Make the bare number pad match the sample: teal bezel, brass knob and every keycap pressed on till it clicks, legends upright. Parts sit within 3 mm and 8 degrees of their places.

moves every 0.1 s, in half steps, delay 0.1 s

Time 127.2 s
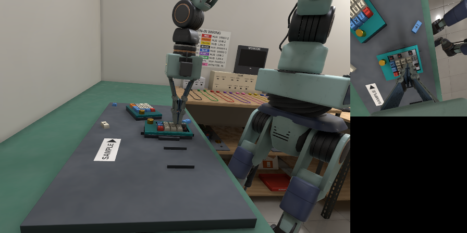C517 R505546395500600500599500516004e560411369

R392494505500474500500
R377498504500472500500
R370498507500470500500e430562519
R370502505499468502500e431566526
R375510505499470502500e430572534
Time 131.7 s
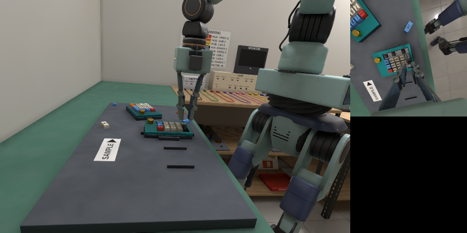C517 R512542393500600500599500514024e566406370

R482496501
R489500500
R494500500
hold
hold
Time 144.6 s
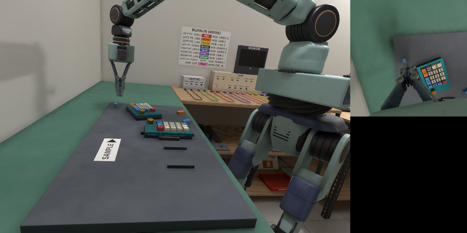C517 R451543450499600500592501540000e520441411

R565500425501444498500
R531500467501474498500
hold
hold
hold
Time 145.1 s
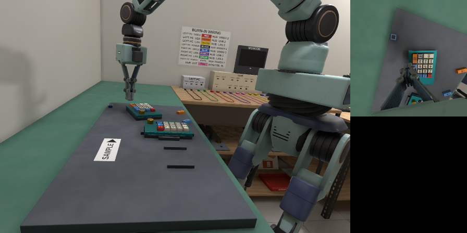C517 R461543438499600500574501567000e528428399

R486502507508508506526
R472506516520516510500
R467508517523520512500
R465510518523520512500
R465508518523518514500
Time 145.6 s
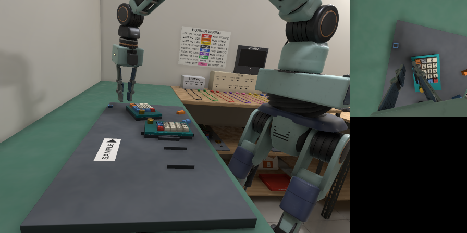C517 R456545441493599514582498558026e528432394

R466508519523518514500
R465506518523520512500
R465508518523520512500
R465508518523518514500
R465508518523518514500
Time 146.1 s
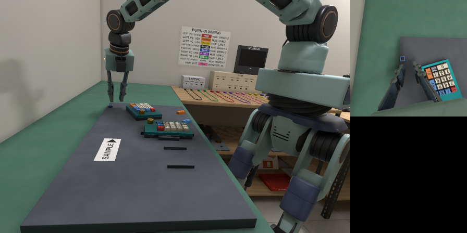C517 R446547446487592536591497542026e527444384

R465508518523518512500
R467510517521518511500
R478506511514510508500
R494502504505502504500
R499498502
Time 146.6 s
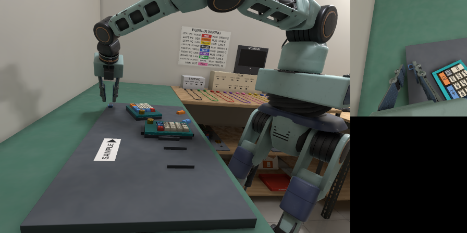C517 R438549450485584552596499529026e526460380

hold
R500502500
R504506500
R506512500
R506516502
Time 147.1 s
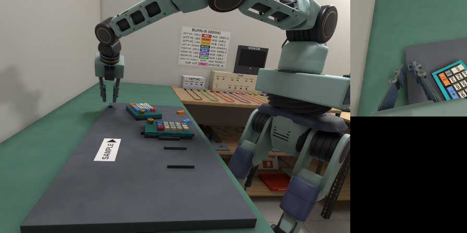C517 R439549450484584552596500529026e526460379

R506516502
R504520502
R501522498
R500514500
R500504500
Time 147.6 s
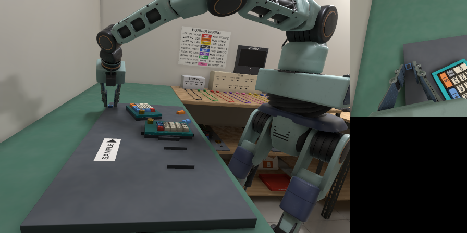C517 R440555450484584552596500529026e526463379

hold
R500500500500500500474
hold
hold
hold
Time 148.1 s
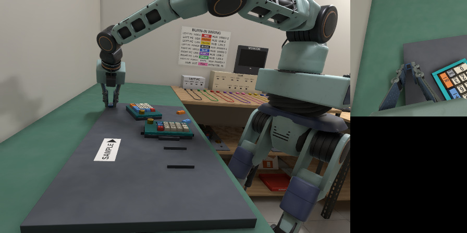C517 R440555450484584552596500529017e526463379

hold
hold
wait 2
R500490500
R501482498
R501480492494500498500
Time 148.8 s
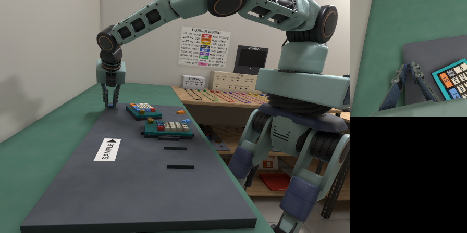C517 R440553450484584552596500529017e526462379

R503482486490500498500
R506484485488500497500
R507484483486500497500e499476508
R507486483487500495500
R507488483487500495500
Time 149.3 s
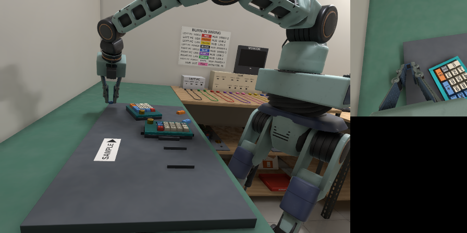C517 R441549447486588545596501529017e526456380

R508494475479500493500
R512498466470500490500
R513500462463500489500
R513500462463500489500
R513500462463500489500
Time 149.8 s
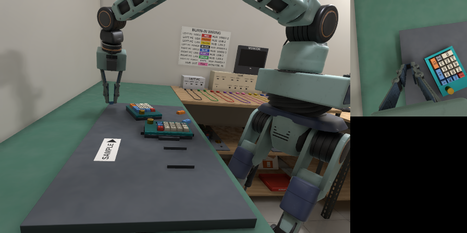C517 R444547439493597524596500529017e524447388

R513502462463500489500
R513504464463500489500
R513504462463500489500
R512502461463500489500
R513502462463500489500
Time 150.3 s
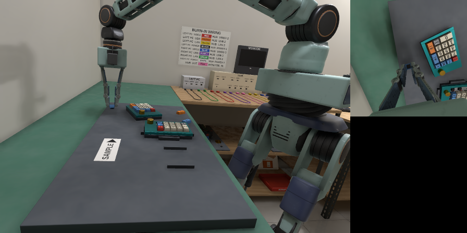C517 R448548429503600491596500529017e521444403

R513504464465500490500
R513506462463500489500
R514506460463500489500
R513506462463500491500
R513506462463500489500
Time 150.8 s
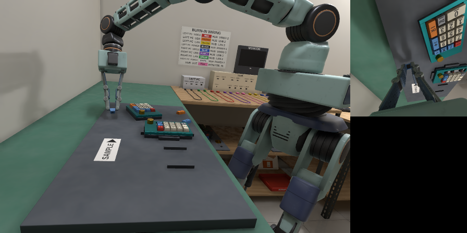C517 R452549418513589456596500529017e517452419

R513508462463500489500
R513508462465500490500
R513508464467500491500
R509516478479500493500
R504524491490500498500
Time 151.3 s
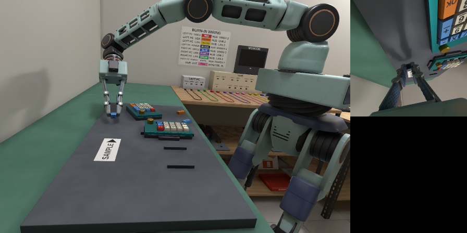C517 R455551409521571433596500529017e516463428

R501520498
R500512500500500500510
hold
R499502502
hold
